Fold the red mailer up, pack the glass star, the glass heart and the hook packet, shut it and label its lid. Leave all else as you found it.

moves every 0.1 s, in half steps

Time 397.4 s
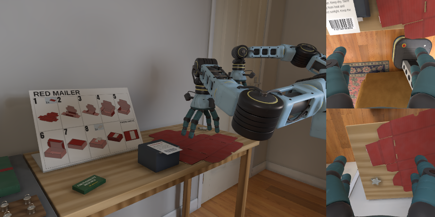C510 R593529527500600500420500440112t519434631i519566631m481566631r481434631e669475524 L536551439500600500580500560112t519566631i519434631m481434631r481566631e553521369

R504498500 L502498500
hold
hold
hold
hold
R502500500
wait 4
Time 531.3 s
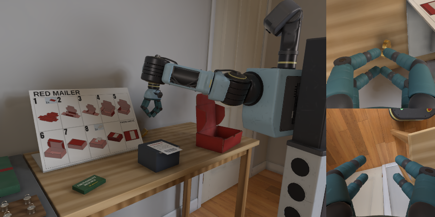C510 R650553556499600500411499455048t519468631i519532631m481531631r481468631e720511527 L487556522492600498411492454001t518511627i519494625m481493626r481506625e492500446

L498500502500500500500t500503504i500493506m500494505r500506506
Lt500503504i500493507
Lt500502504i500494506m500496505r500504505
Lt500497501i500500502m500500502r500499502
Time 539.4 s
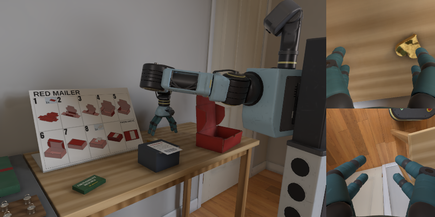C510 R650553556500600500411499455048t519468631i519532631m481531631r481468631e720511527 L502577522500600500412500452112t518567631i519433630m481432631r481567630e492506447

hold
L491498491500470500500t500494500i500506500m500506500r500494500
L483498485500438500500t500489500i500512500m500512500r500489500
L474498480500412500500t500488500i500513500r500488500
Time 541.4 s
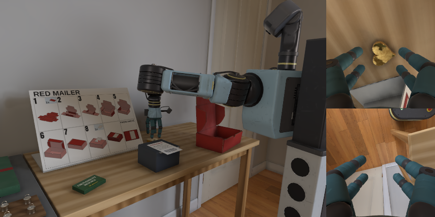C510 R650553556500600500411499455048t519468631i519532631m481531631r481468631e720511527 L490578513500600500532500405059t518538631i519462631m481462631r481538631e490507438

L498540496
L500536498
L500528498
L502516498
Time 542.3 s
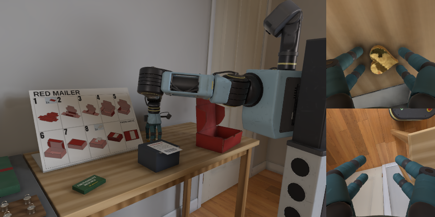C510 R650553556500600500411499455048t519468631i519532631m481531631r481468631e720511527 L490585513500600500532500405056t518536631i519464631m481464631r481536631e490510439

Lt500495500i500505500m500505500r500495500
Lt500495500i500505500m500505500r500495500
Lt500495500i500505500m500505500r500495500
Lt500495500i500505500m500505500r500495500
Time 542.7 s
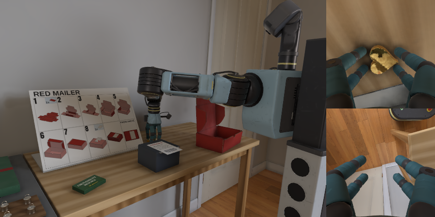C510 R650553556500600500411499455048t519468631i519532631m481531631r481468631e720511527 L490585513500600500532500405044t518530631i519469631m481469631r481531631e490510439

Lt500495500i500505500m500505500r500495500
Lt500495500i500505500m500505500r500495500
Lt500495500i500505500m500505500r500495500
Lt500495500i500505500m500505500r500495500
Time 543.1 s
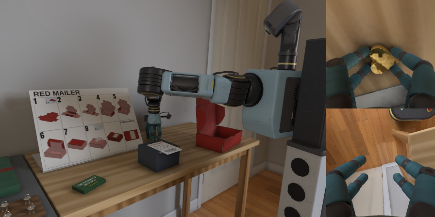C510 R650553556500600500411499455048t519468631i519532631m481531631r481468631e720511527 L490585513500600500532500405033t518524631i519474631m481474631r481526631e490510439

Lt500495500i500505500m500505500r500495500
Lt500495500i500501500m500501500r500499500
Lt500496499i500507498m500507498r500493498
Lt500492497i500514495m500515495r500486495
Li500516495m500516495r500485495
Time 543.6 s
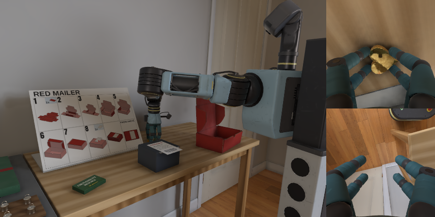C510 R650553556500600500411499455048t519468631i519532631m481531631r481468631e720511527 L490585513500600500532500405028t518521631i519476631m481476631r481524631e490510439

Li500514496r500486496
Lm500512497
Lt500494498i500511497
L500496498
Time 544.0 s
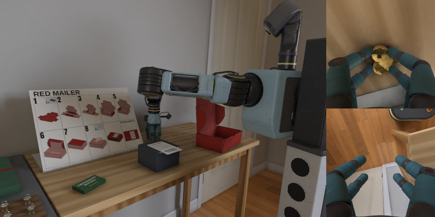C510 R650553556500600500411499455048t519468631i519532631m481531631r481468631e720511527 L490585513500600500532500405023t519519630i519480630m481480630r481522630e490510439

L500488498
L500470498t500494498m500510497r500486496
L504436496i500511496m500511496
L507406491500504500500t499493498
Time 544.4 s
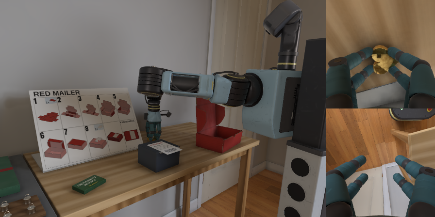C510 R650553556500600500411499455048t519468631i519532631m481531631r481468631e720511527 L490581513500600500531500405022t519518630i519480630m481480630r481522631e490509438

L515392483500516500500i500513496m500512496r500485495
L522394474500534500500t499492497i500515495m500514495r500482494e502476474
L529410468500554500500t499491497r500482493e503476468
L535426461498572500500e503482464
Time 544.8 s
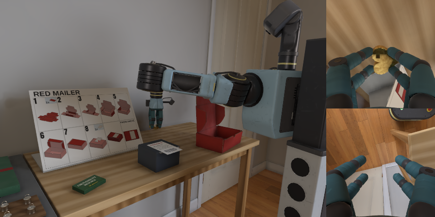C510 R650553556500600500411499455048t519468631i519532631m481531631r481468631e720511527 L492566510500600501521501402022t519518630i519480630m481481630r481522631e491505432

L540444455498584500500
L544456446498590500500
L545470440498592500500
L547480434498592498500
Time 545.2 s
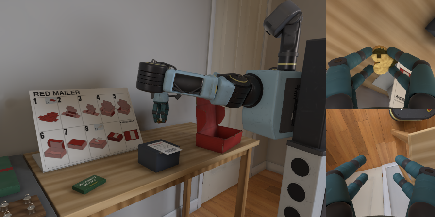C510 R650553556500600500411499455048t519468631i519532631m481531631r481468631e720512527 L499556502499600501469501405022t519518630i519480630m481480630r481522631e491505425

L547486432498592498500
L549490432498590498500i501517494m501515494
L549490432498590500500
L547492436498586500500
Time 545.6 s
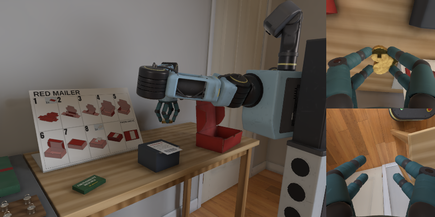C510 R650553556500600500411499455048t519468631i519532631m481531631r481468631e720512527 L506554492500600501431501427023t520518630i519479630m481480630r481523631e492509416

L532494453498564500500
L518498472
hold
Li501518493m501516494r501481493
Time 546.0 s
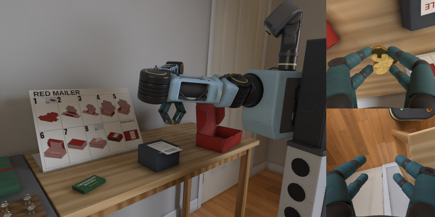C510 R650553556500600500411499455048t519468631i519532631m481531631r481468631e720512527 L511553485500600500411500455024t520518630i519478631m481480630r481523631e494511412

L502498498i501518493m501516494r501481493
Li501518493m501516494r501481493
Li502518493m502516494r502481493 B496500504
Lt497492497i502518493m502516494r502480493 B484502515
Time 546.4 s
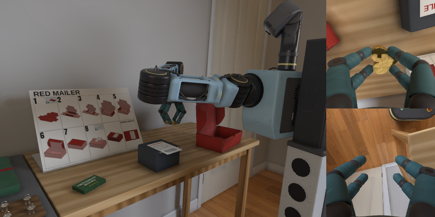C510 R650553556500600500411499455048t519468631i519532631m481531631r481468631e720512527 L511553485500600500411500454024t520518630i519478630m481480630r481523631e494511411

Li502518493m502516494r502480493 B468503529
Li502518493m502516494r502480493 B454504541
Li502518493m502516494r502480493 B447504548
Li502518493m502516494r502480493 B448504547
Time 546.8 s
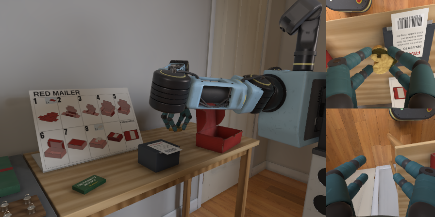C510 R644553540499600500417500444048t519468631i519532631m481531631r481468631e718512521 L515553452500600500417500444024t520519630i519478630m481480630r481523631e505511383

Li502518493m502516494r502480493 B457503539
L499502508i502518493m502516494r502480493 B471502526
Li502518493m502516494r502480493
Li502518493m502516494r502480493
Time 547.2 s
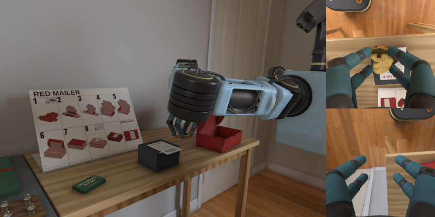C510 R642553532499600500421500439048t519468631i519532631m481531631r481468631e716512518 L519553437500600501421500439024t520519630i519478630m481480630r481523631e515511362

Li503518493m503516494r503480493
Li503518493m503516494r503480493
Li503518493m503516494r503480493
Li503518493m503516494r503480493
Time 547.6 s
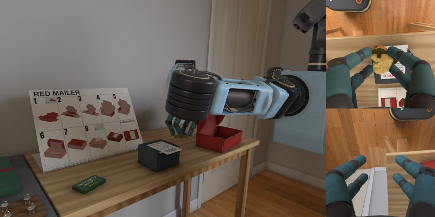C510 R642553533500600500421499439048t519468631i519532631m481531631r481468631e716512518 L518553438500600500421500439024t520519630i519478630m481480630r481523631e515511363

Li503518493m503516494r503480493
Li503518493m503516494r503480493
Li503518493m503516494r503480493
Li503518493m503516494r503480493
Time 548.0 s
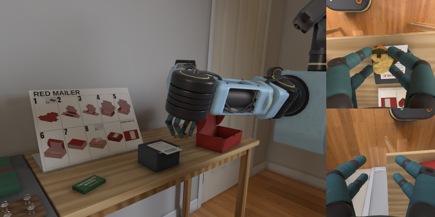C510 R642553533500600500421499439048t519468631i519532631m481531631r481468631e716512518 L518553438500600500421500439024t520519630i519478630m481480630r481523631e515511363

Li503518493m503516494r503480493
Li503518493m503516494r503480493
Li504518493m504516494r504480493
L511500507i504518493m504516494r504480493
L537502535i504518494m504516495r504480493
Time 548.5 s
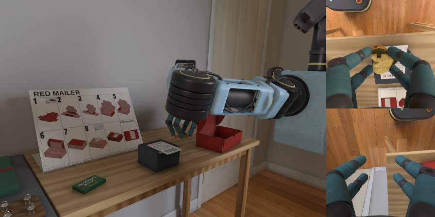C510 R642553533500600500421499439048t519468631i519532631m481531631r481468631e716512518 L519553438500600500421500439024t520519630i519478630m481480630r481523631e515511363

L565504565500498500500i504518494m504516495r504480493
L587506587500494500500i504518493m504516494r504480492
L596506597500490500500i504518493m504516494r504480493
L598506598502486500500i504518493m504516494r504480493e476452630
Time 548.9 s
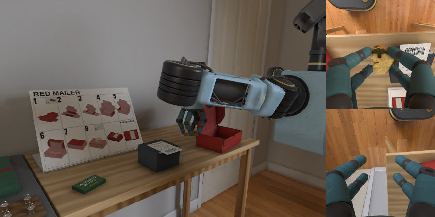C510 R642553533500600500421500439048t519468631i519532631m481531631r481468631e716512518 L530554450499600499423499437024t520519630i519478630m481480630r481523631e509504377

L598506596502486498500i504518493m504516494r504480493e489452635
L600508596502486498500i504518493m504516494r504480492e501456640
L600508596502486498500i504518493m504516494r504480492e513462641
L598508598502486498500i504518493m505516494r504480492
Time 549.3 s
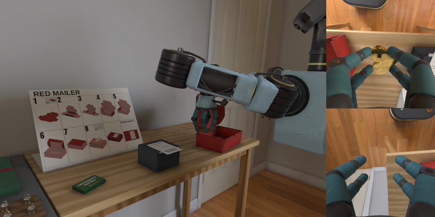C510 R642553533500600500421500439048t519468631i519532631m481531631r481468631e716512518 L546555466499600499428499431024t520519630i519478630m481480630r481523630e508497401

L598506596504486498500i505518493m505516494r505480493
L598506596504486498500i505518493m505516494r505480493
L589506587504486500500i505518493m505516494r505480493
L563504559i505518493m505516494r505480493e538492579
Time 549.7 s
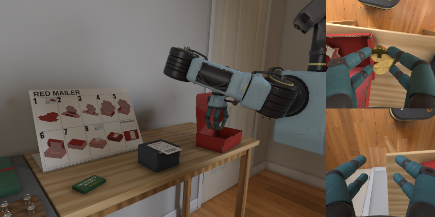C510 R642553533500600500421500439048t519468631i519532631m481531631r481468631e716512518 L559556481500600499433499426024t520519630i519478630m481480630r481524630e515494423

L532502529i505518493m505516494r505480493e521494538
Li505518493m505516494r505480493e507494509
Li505518493m505516494r505480493
Li505518493m505516494r505480493
